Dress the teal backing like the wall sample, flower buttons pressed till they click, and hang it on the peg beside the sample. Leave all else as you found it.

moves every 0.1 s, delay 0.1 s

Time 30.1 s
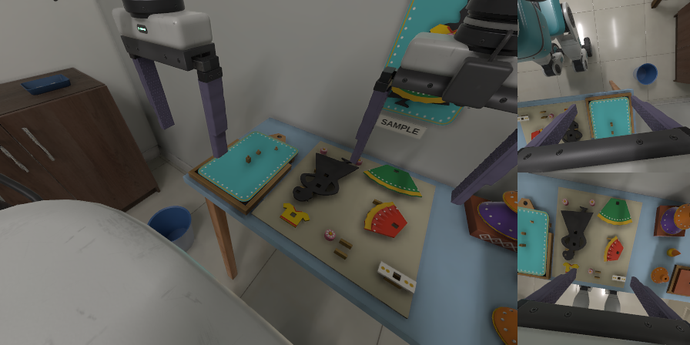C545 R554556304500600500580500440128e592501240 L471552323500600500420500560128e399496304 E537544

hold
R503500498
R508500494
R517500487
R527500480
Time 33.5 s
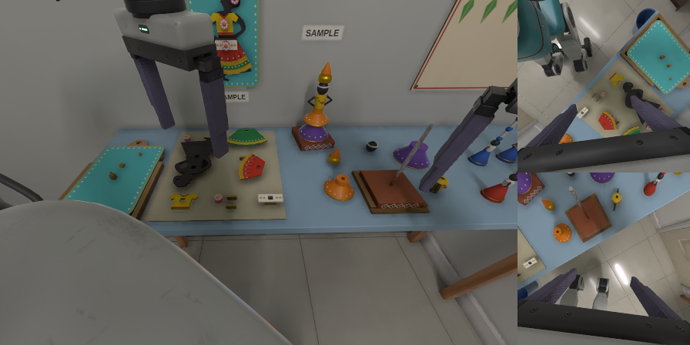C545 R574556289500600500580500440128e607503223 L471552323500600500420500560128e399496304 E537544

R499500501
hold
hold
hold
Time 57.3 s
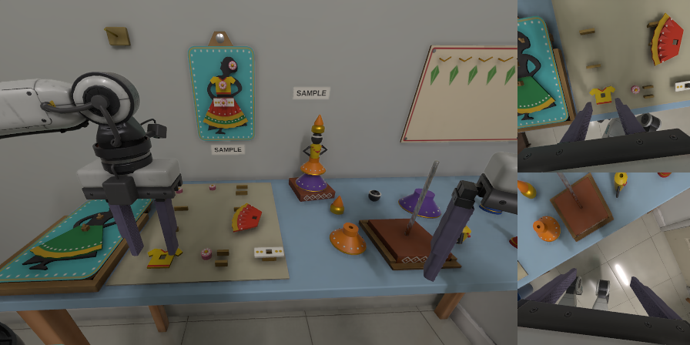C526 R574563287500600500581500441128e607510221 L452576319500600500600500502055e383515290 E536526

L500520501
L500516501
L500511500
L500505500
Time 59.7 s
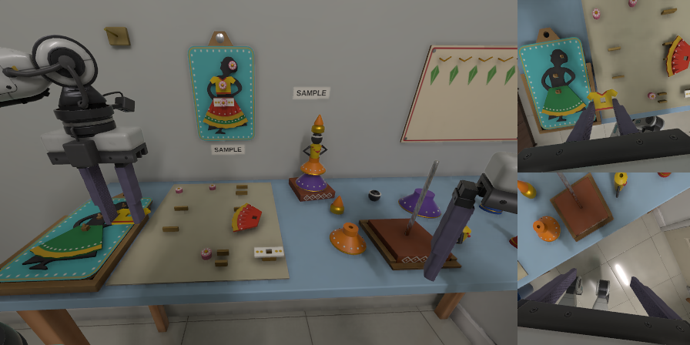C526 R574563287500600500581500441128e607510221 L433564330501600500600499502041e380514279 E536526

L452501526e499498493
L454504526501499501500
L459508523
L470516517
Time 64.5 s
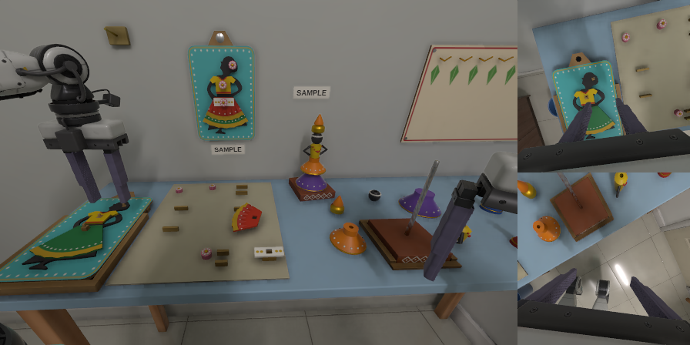C526 R574563287500600500581500441128e606510221 L419565347499600500600501499057e383510282 E536526

L553501503500505499504
L553500503500505499500
L553500503500504499504
L553500503501504498500
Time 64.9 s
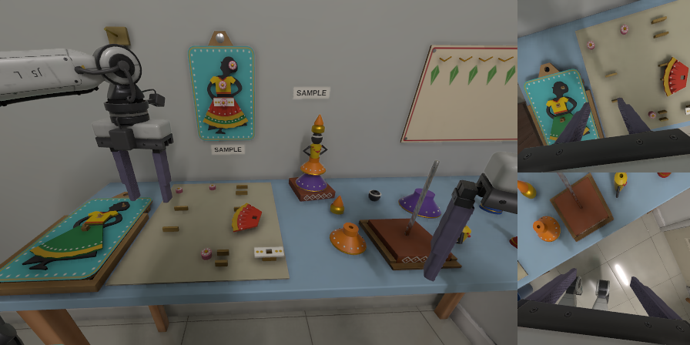C526 R574563287500600500581500441128e606510221 L442565348498600500600502492065e391507294 E536526

L554500503501504498503
L554500504500505499500
L554500504500505499504
L554500503501505498500
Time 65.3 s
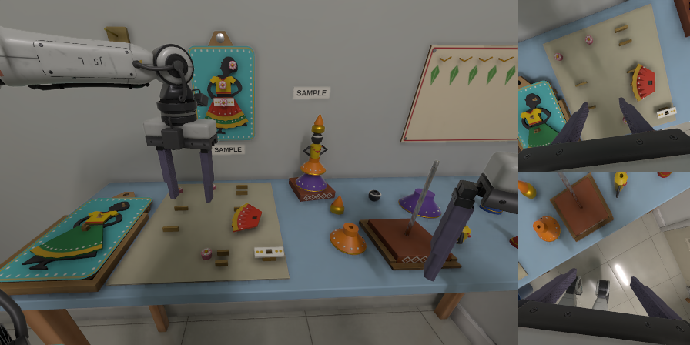C526 R574563287500600500581500441128e606510221 L465565349499600500599501485072e406496303 E536526

L552501503501504498503e537494519
L546507503500504499500e530506523
L537513503500503499500e522513523
L522515503e510514517
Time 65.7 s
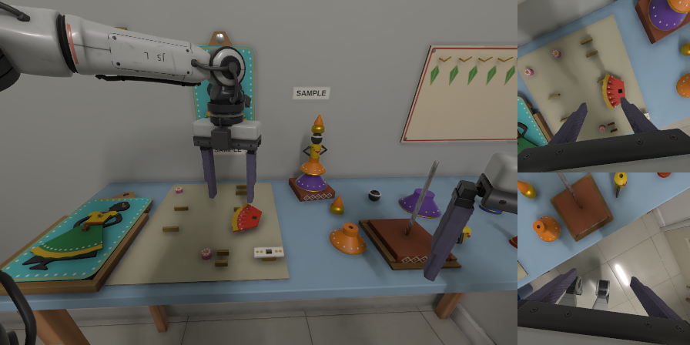C526 R574563287500600500581500441128e606510221 L487566349499600500598501479079e423493311 E536526

L508513502e501510509
L501508501
hold
L500500500
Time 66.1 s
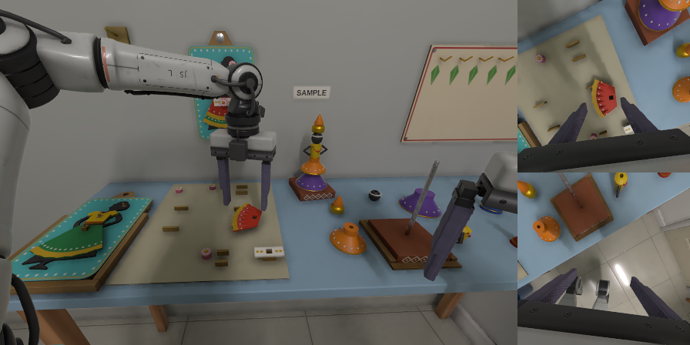C526 R574563287500600500581500441128e607510221 L493571350500600500597500478079e426497316 E536526

hold
L500501500
L500505500
L500510500
L501516500
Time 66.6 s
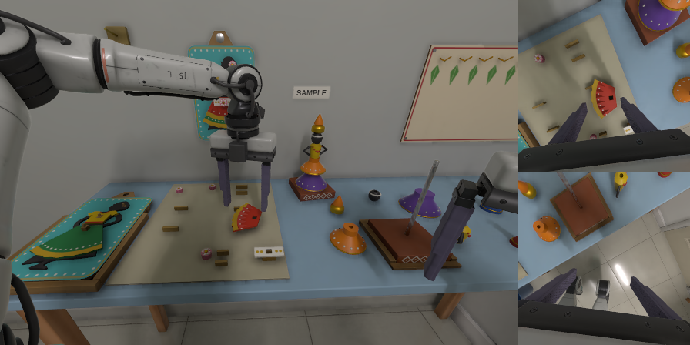C526 R574563287500600500581500441128e606510221 L493572350500600500597500478079e426497316 E536526

L501519500
L500516499
L500510500500500499500
L500505500
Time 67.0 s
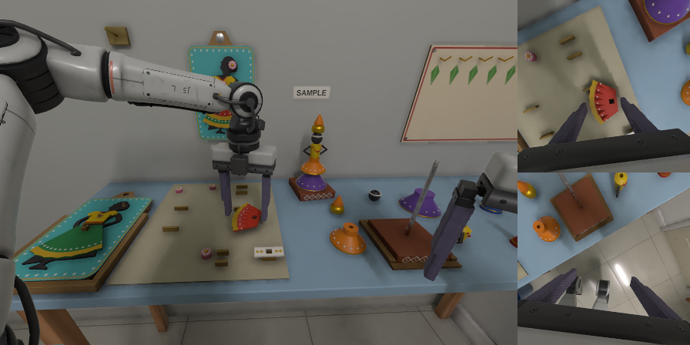C526 R574563287500600500581500441128e606510221 L493579350500600500597500478079e426499317 E536526

hold
hold
L500499500500500500486
hold
L500500500
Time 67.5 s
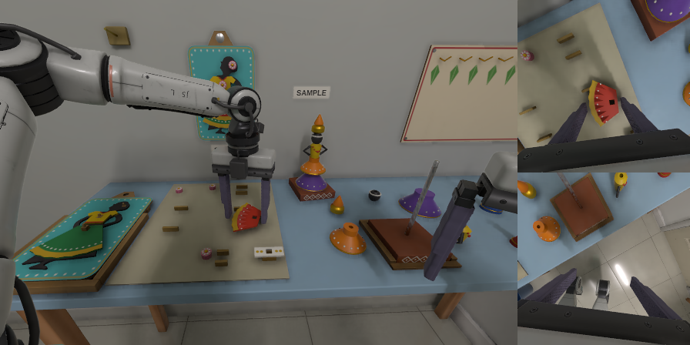C526 R574563287500600500581500441128e606510221 L493580350501600500597499478079e425499317 E536526

hold
hold
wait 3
L500494500
L500485500
